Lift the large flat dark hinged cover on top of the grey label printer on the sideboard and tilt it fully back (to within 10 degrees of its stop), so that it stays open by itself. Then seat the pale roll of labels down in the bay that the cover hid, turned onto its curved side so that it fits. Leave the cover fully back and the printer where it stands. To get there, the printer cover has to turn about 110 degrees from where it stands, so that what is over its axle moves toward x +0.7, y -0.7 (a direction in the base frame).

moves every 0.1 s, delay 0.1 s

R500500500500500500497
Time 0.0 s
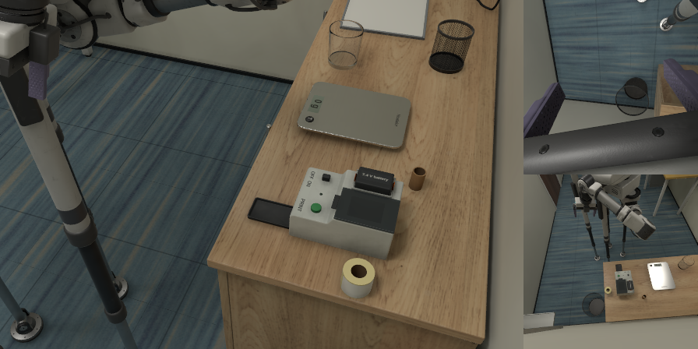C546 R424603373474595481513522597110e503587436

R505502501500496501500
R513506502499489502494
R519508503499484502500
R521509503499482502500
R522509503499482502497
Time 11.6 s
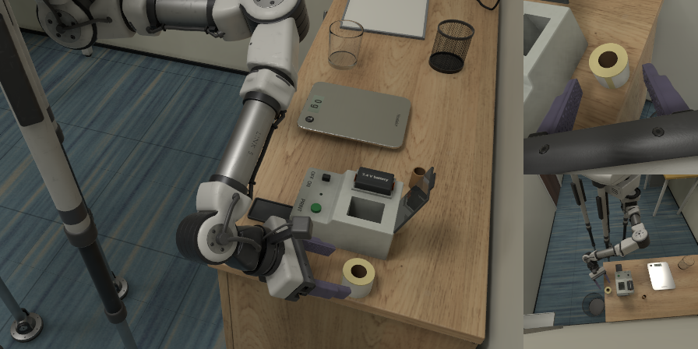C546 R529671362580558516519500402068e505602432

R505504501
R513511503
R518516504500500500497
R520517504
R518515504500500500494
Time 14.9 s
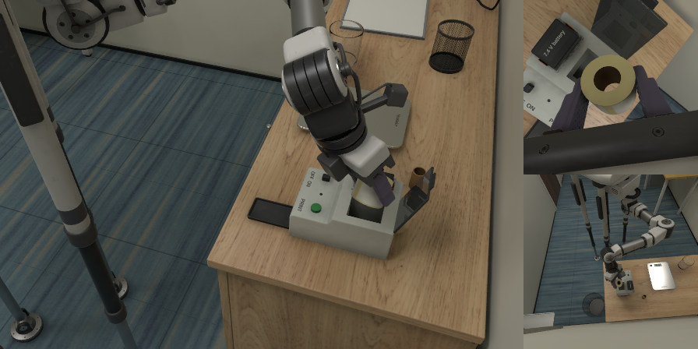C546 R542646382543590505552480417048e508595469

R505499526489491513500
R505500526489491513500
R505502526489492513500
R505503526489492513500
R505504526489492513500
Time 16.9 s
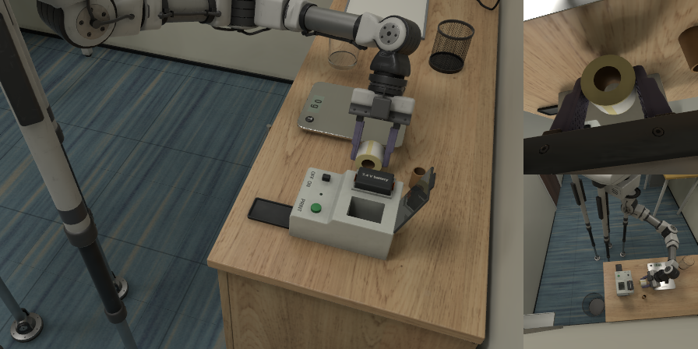C546 R550677425481582446595500467048e489642510

R500502500
hold
hold
hold
hold
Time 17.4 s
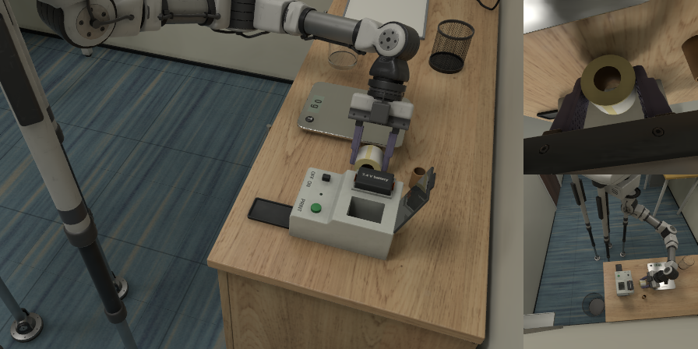C546 R550678425481582446595500467048e489642510

R500501500
R500503500
R500505500
R500506500
R500506500
R500506500
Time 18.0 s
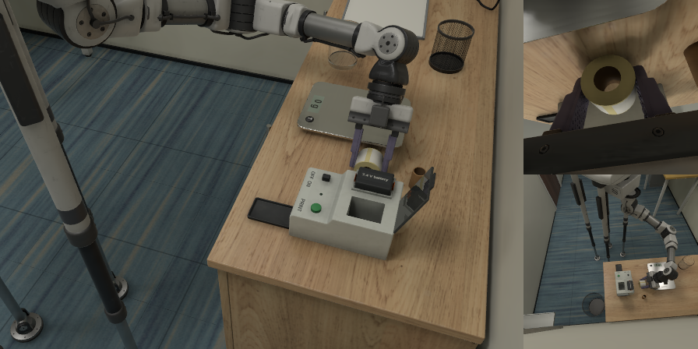C546 R550680425481582445595500467048e489643510

R500500500
hold
hold
hold
hold
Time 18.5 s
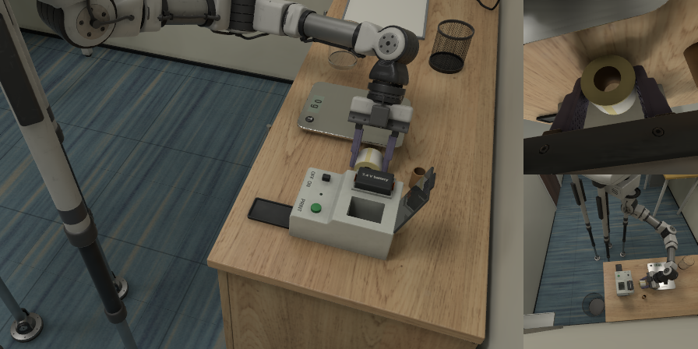C546 R550680425481582446595500467048e489643510

hold
R500500500500500500516
hold
hold
hold
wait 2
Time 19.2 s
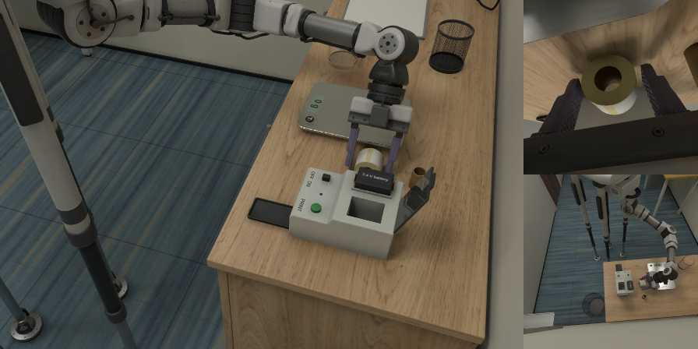C546 R550680425481582446595500467064e489643510

hold
hold
R501490504501503497500
R502480507503507494500
R502477507504511492500
R500480504505514491500
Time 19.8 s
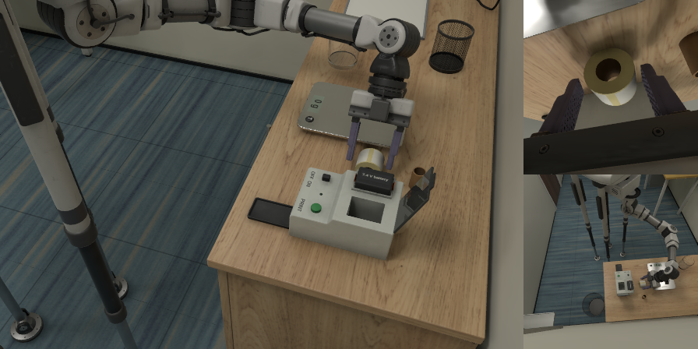C546 R550674427482584449592496461064e490638511

R499485502505514490500
R498489501505514489500
R497491500505514489500
R497492499505515490500
R498492498505515490500
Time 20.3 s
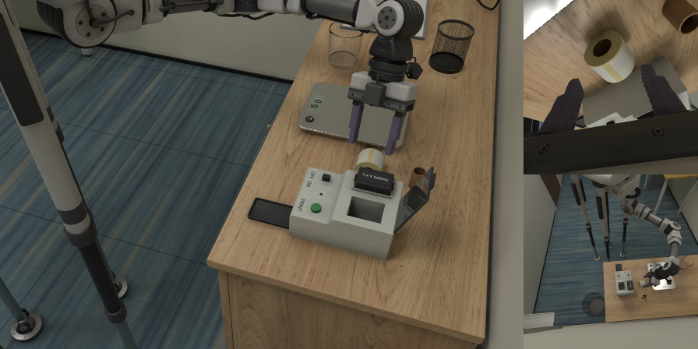C546 R550668428487591461578485439064e492631511

R498493499505514490500
R498493499505514490500
R498494500505514490500
R498495500505514489500
R499496500505514489500
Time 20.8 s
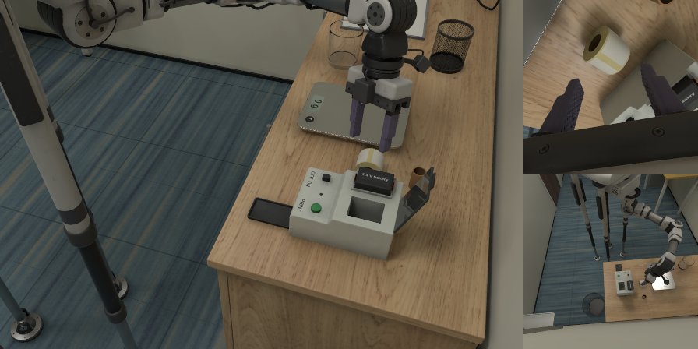C546 R548664427496596472555479419064e493625510

R499497499505514490500e500495501
R499497499505515490497
R500497500505515490500
R500498501505514490500
R499500500505514489500
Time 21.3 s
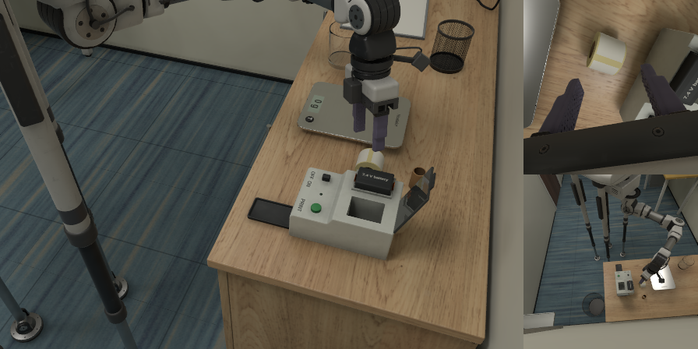C546 R548662427510598482523480405061e493621512

R499500500505514489500
R500500500505514490500
R500500500505514490500
R500501500505514490500
R500500500505514490497
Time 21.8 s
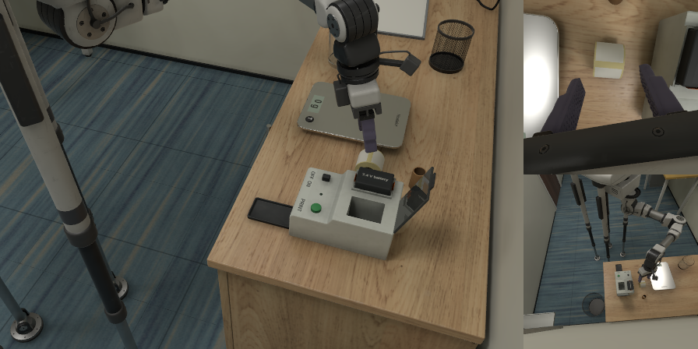C546 R548662427523596487497487401061e491619514

R500500500505514490500
R499500500504513490500
R499500500503510492500
R500500499502507495500
R500500499501504498500
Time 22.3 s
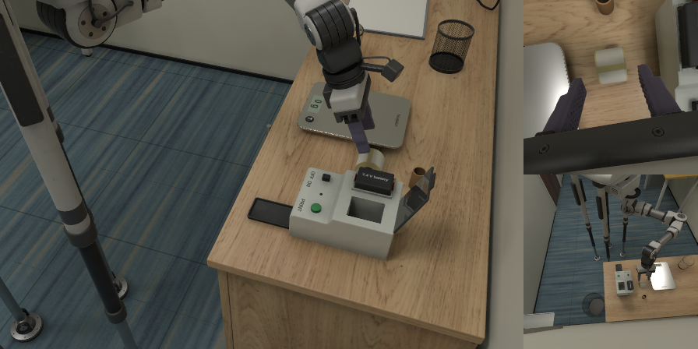C546 R547662427538592487470499405058e489617517

R500500500501501499500
hold
hold
R503508499500500500497
R506515498500500500495
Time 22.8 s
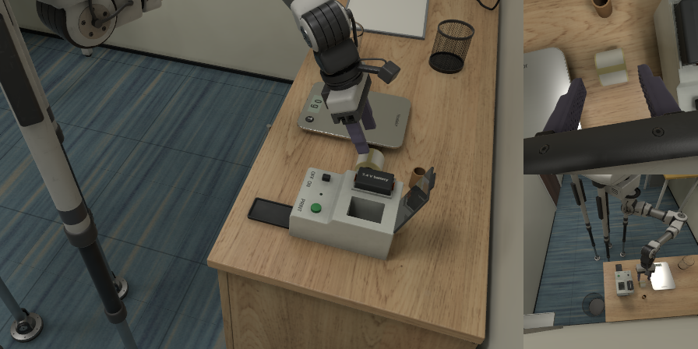C546 R547662427539591487468501405058e489616517

R508518497
R508517497
R506514498
R504510499
hold
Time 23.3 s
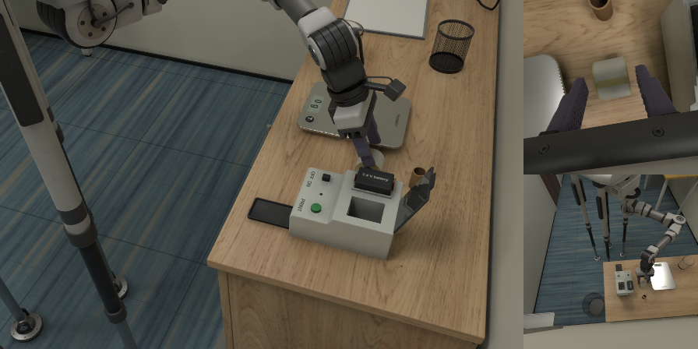C546 R551671426539591488468501405053e490621515

hold
R500500500500500500481
R500500500
hold
hold
hold
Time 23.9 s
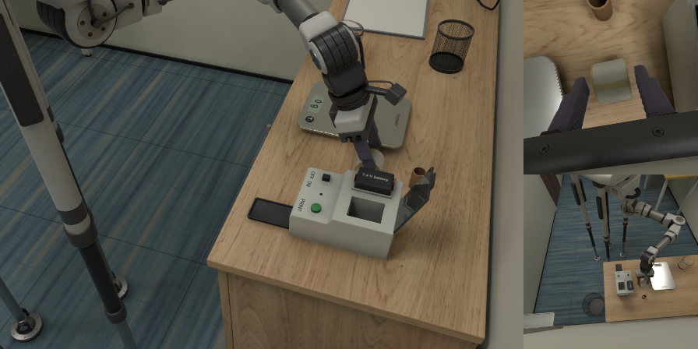C546 R551672426539591487468500405044e490621515

hold
hold
R500500500500500500495
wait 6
R500491500e500500500
R500481500
R500472498
R499465494
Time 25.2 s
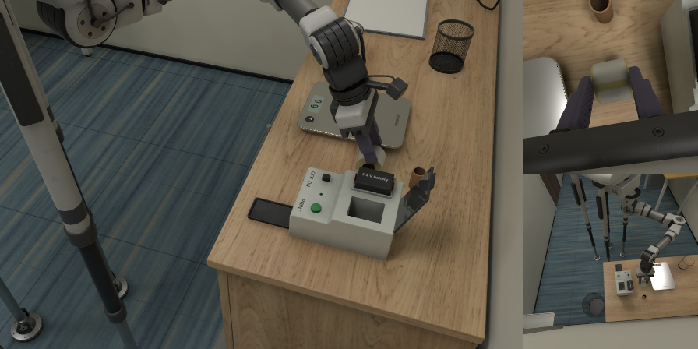C546 R551668426539591487468500405040e491620515

R498462487
R497462480
R496466474
R495473470
R496485471
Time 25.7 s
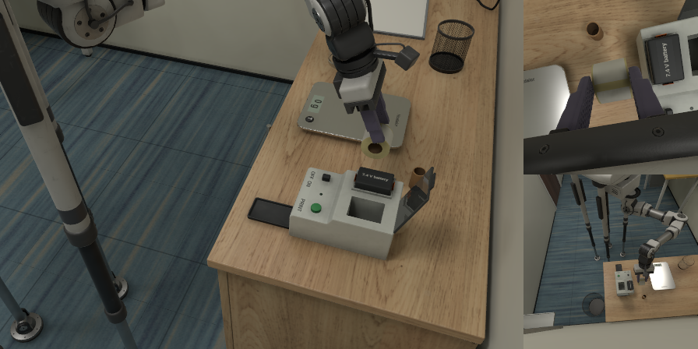C546 R550649417539591487468501405040e495610508

R496495474
R497500481
R498501487499500500500
R499500493
hold
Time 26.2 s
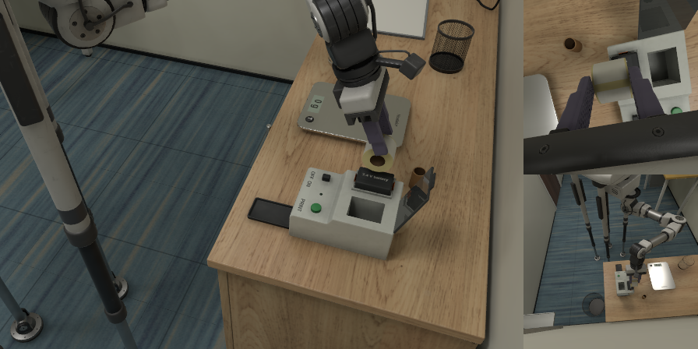C546 R549645405539591487468500405040e501606498

hold
hold
R496501491
R492502479
R489503470
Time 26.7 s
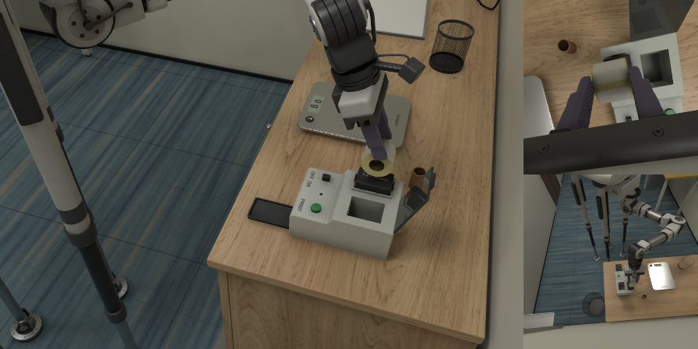C546 R547645402539591487468500405040e501606497

R488504467
R490509472
R493515480
R496519489
R499520497
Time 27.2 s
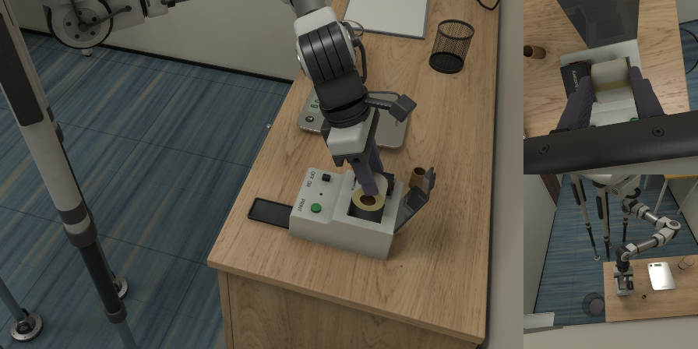C546 R543651388539591487468500405040e506606485

R500518500
R499516500
R500515500
R500515501
R500513500
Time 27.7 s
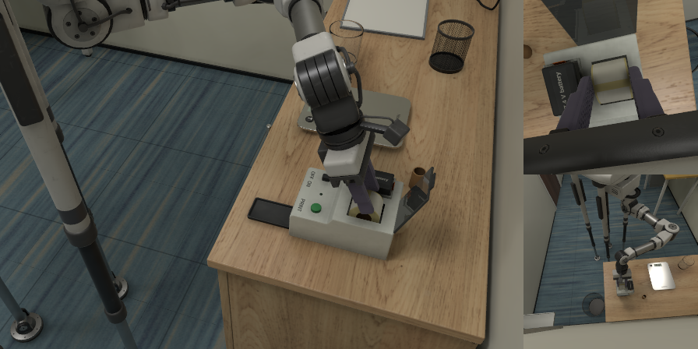C546 R543660388539591487468500405040e506611484

R500511500
R500507500
hold
hold
R500500500500500500510
R500500500500500500506
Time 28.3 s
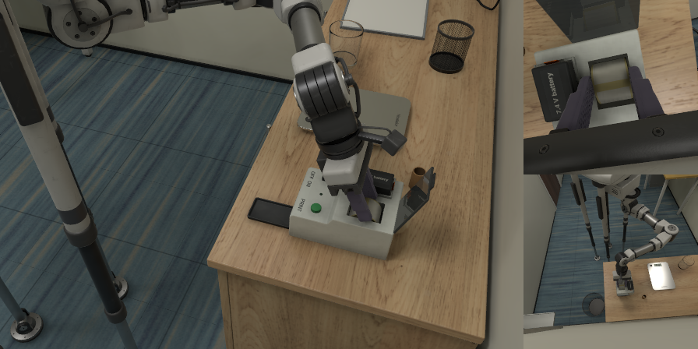C546 R543664388539591487468500405040e506613485

hold
hold
R500498500500500500503
R497489501
R494479502500500500519
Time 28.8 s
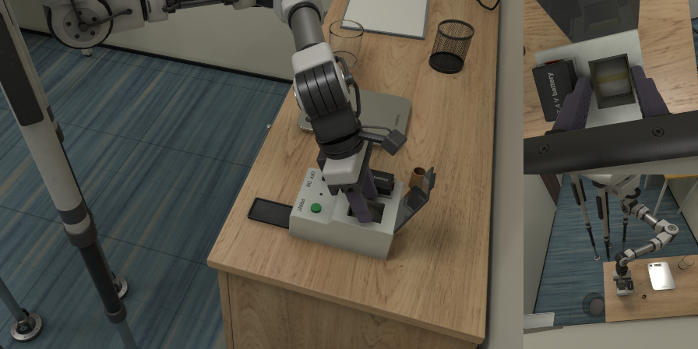C546 R542663388539591487468500405046e506613485

R488469505
R483463506500500500534
R482463506
R483468505501500500516e498488503
R488477504e498490503
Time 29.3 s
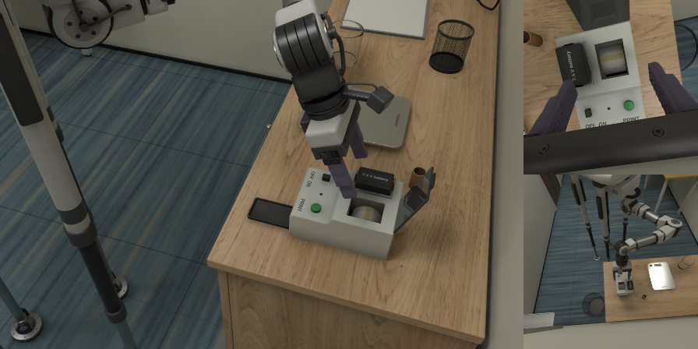C546 R534644390539591487468500405085e505604487

R493486503500500501500e498492503
R497493502e499496501
hold
hold
hold
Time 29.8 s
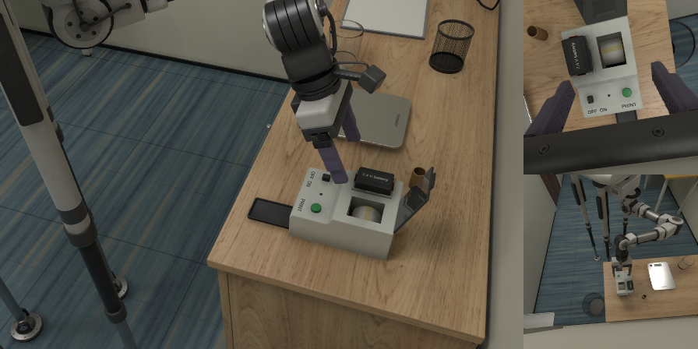C546 R532640391539591487468500405085e504602488

hold
hold
hold
hold
hold
